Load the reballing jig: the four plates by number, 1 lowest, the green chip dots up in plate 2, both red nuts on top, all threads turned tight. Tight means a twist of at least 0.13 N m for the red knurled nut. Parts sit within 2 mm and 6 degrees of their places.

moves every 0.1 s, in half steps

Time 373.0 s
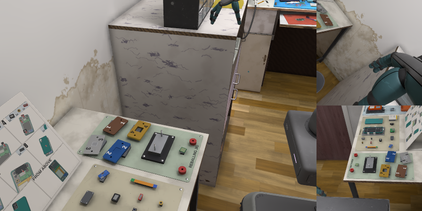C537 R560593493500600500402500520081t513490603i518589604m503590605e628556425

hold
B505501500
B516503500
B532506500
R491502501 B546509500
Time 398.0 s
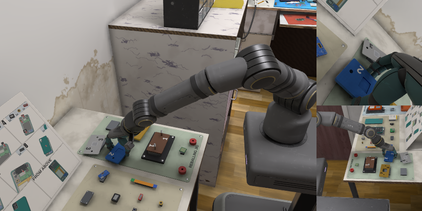C537 R461664399500600500411500545049t513509605i518571605m503571605e555581384

R499488503t501517498
R499476503t501518498i499489499m500493499
R501456502500498500500
R508444502500496500500
R530438508500492500500
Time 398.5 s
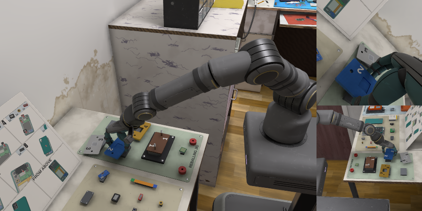C537 R462657399500600500410500544049t513510605i517571605m503571605e557578385

R558444512500492500500
R585464517498492501500
R602484519500492500500
R606498521499492498500
R603504520499490498500
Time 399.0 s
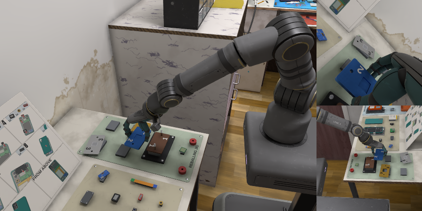C537 R480652402499600500408499538049t513510605i517571605m503571605e571566389

R588504520499492498500
R574504514500492500500
R553502511500492500500
R537502508t500517497i500489499
R520500507499496498500
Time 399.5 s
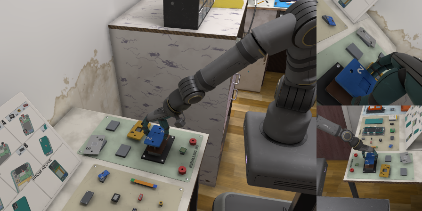C537 R493653405499600500406499533049t513510605i517571605m503571605e582559394

R509500504
hold
hold
hold
R498500501502500499500
R500502500
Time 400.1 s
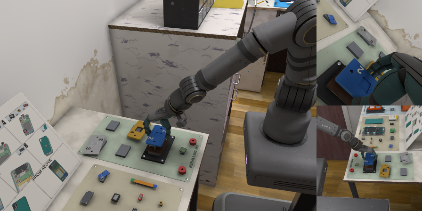C537 R494653405500600500405500533049t512510604i517571605m503571605e582559394

R500506500502498499500
R501508502
R501510502
R501510502
R500510500
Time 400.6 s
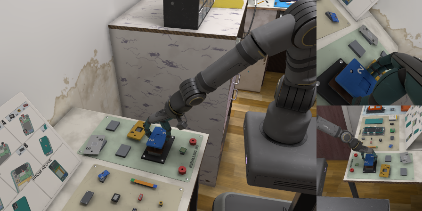C537 R494655405500600501405500532049t512510604i517571605m503571605e581560393

R498510501
R499508503
R498506504
R499502503
R502500499
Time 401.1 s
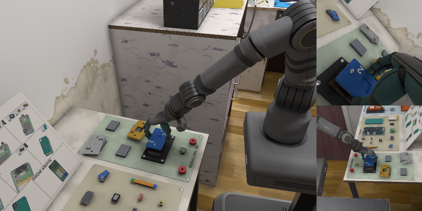C537 R494656405500600501405500532049t512510604i517571605m503571605e580560393

hold
hold
R501500502
R500500504
R498500504
R497500502
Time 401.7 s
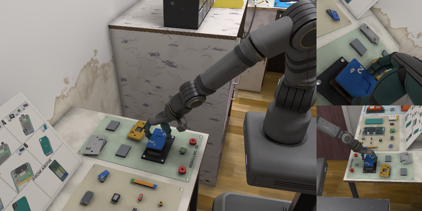C537 R494657405500600501405500532049t512510604i517571605m503571605e580560393

R497502499
R500506500
R501508502
R501510502
R501510502
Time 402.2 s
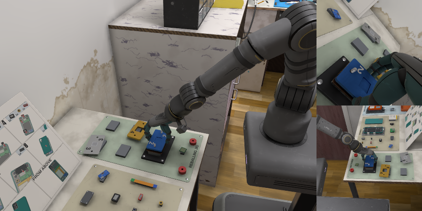C537 R494658404500600501405500532049t512510604i517571605m503571605e579561392

R501512502
R501510502
hold
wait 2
R499502503t500509500i500494500m500496500
Rt500499500i500499500m500499500
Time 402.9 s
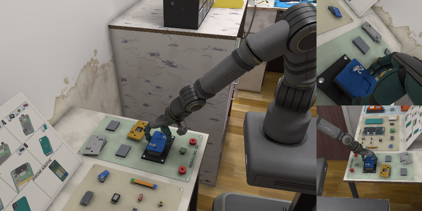C537 R494660405500600501405500532049t512509604i517571605m503571605e578561391

Ri500501500m500501500
R501496502t500499500i500502500m500502500
R501484502t500499500i500503500m500503500
R500472500t500498500i500503500m500503500
R500462500t500491500i500508500m500508500
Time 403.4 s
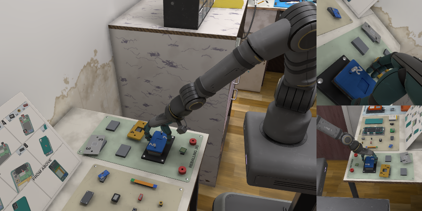C537 R494659405500600501405500532054t512507604i518574605m503574605e580561392

R499462503t500491500
R499472503
Ri500501500
hold
hold
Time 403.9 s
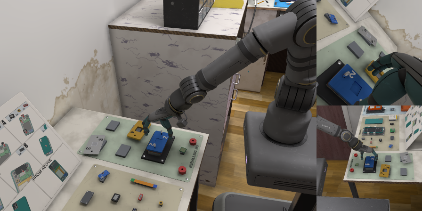C537 R494653405500600500405500532070t512498604i518581605m503581605e582559394

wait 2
Rm500499500
Rt501498500i499503500m500488498
Rt501495500i497506500m501467485
Rt501493499i496507499m502461469
Rt500494499i496505499m502470461
hold
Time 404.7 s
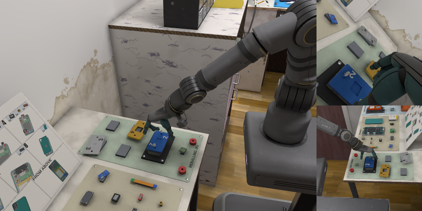C537 R494653405500600501405500532060t513491604i514588604m505540577e582559394

hold
Rm500499496
hold
R506494499498502501500t500505501i500494501m500500499
R517488497498508501500t500509500i500489495
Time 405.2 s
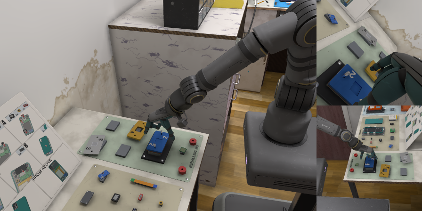C537 R495652404500600500405500532055t513492604i513584606m505536563e583559394

R539484491498512501500t500511495i500488491
R562488487500514500500t500513488i500491488
R582500482500514500500t500512487i500492489
R594514479500512500500t500511491i501490494
R582530482500512500500t501511496i501490497
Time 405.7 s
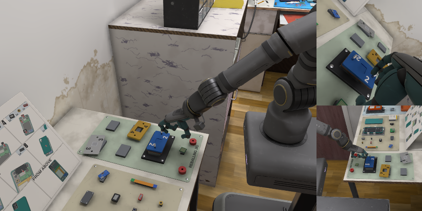C537 R509652401500600500409500541027t513511591i513565592m505537562e595558391

R554548489500512500500t500502500i500499499
R525556495500514500500t500502499i500498500
R507552500501514497500t500503499i500498500
R501536502499512498500
hold
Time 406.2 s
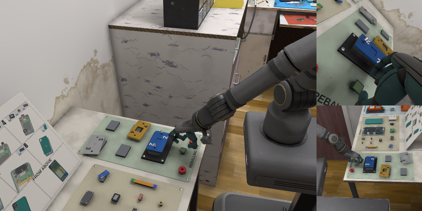C537 R514662400500600500413500550019t513517590i514561591m505537562e596562381

Ri500497499
R500502500500500500500i500499500
Rt500502500i500497500
Rt500500501i500501500
hold
R499504503i500502500
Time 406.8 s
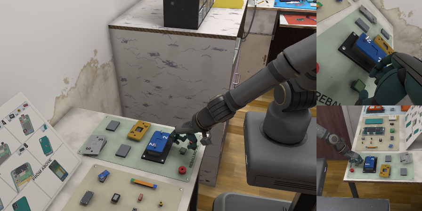C537 R514663400500600500413500550017t514518591i514560591m505537562e596563380

R499512503t500500499
R499518503t500500499
R498522501
R498520501
R498516501
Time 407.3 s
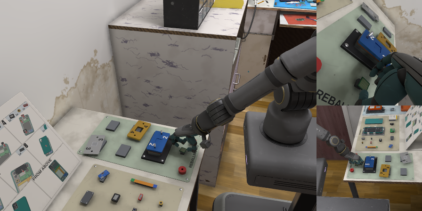C537 R514666400500600500413500550018t514518590i514561591m505537562e593564378

R499510503
hold
hold
hold
Rt500502500i500498500
Rt501508500i501492500
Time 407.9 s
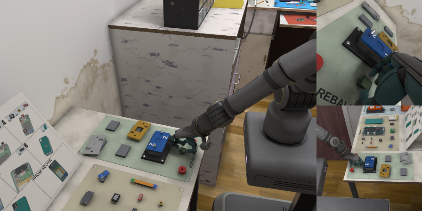C537 R514667400500600500413500550016t514519590i514560591m505537562e592565377

Rt501506500i500497500
Rt500502499i500498499m500500498
Rt500500501i500497500m500501500
Rt500500501i500496501m500500501
Rt500502501i500496501m500500501
Rt500504500i500496500
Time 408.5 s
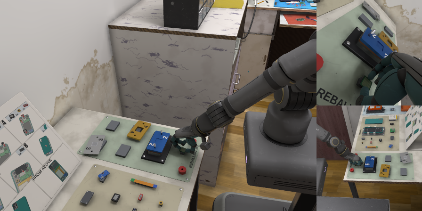C537 R514667400500600500413500550008t514524591i515553592m505537562e592565377

Rt500500499i500499499
Rt501502498i501497498m500500499
R500498500t501503498i501496498m500500497
R500488500500498500500
R498474501500496500500m500500497
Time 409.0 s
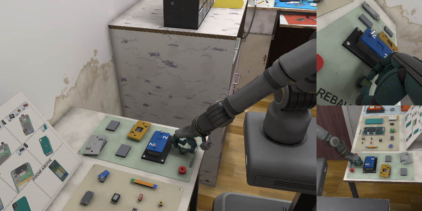C537 R514667400500600500413500550008t515524590i515552591m505537560e593565378

R487458505500492500500m500500497
R471452510500488500500
R443464518500486500500
R419482525500484500500m500500497
R411498527500484500500
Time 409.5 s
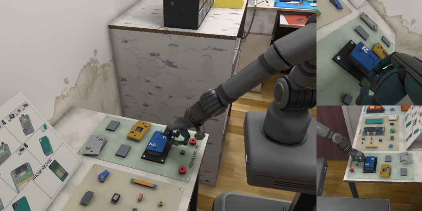C537 R507659402500600500409500542007t515524590i515552591m505537557e590561386

R418502523500484500500
R439502518500484500500
R457502514498488501500
R476500510498492501500
hold
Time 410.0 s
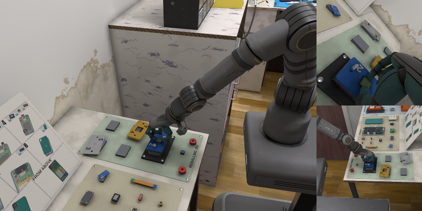C537 R494660405500600500406500533007t515524590i515552592m505537555e578561392

hold
hold
hold
R501500502509496499500
R501500502517494497500
R501500502522492498500
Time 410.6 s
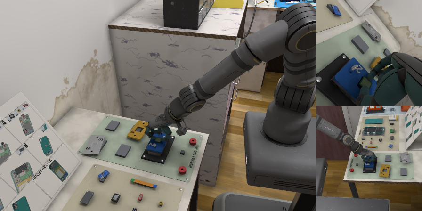C537 R494660406500600504405499531007t515524590i515552591m505537555e578562391

R501500502524492497500
R498500501
R498502501
hold
R501504502
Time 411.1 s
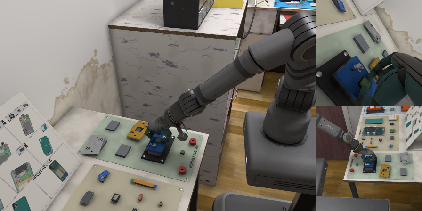C537 R494660406501599514404497527007t515524590i515552591m505537555e579564385

hold
R500502500
R497500499
R498500497
hold
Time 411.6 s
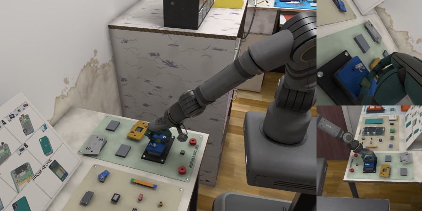C537 R494661405501599514404497527007t515524590i515552591m505537555e578564385

hold
hold
Rt500502499i500498499
R498500501t501500500i500499500
Rt500499500i500501500
Rt500498500i500502500
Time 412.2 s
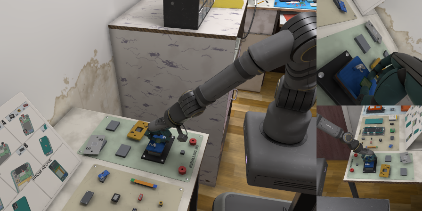C537 R494661405501599514404497527008t515524591i515552592m505537555e578564385

Rt500497501i500503500
Rt499495500i499506500m500500503
Rm500500505
Rm500500505
Rm500500504
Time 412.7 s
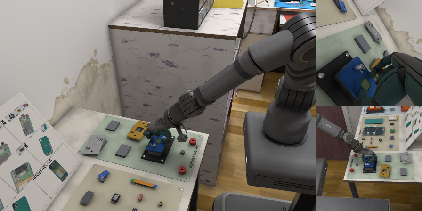C537 R494661405501599514404497527016t514519590i514558592m505537559e578564385

Rt500501500m500500503
Rt500501500
hold
Rm500500501
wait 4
R499478503t499494501i499506500
R494456501t499490501i499511500
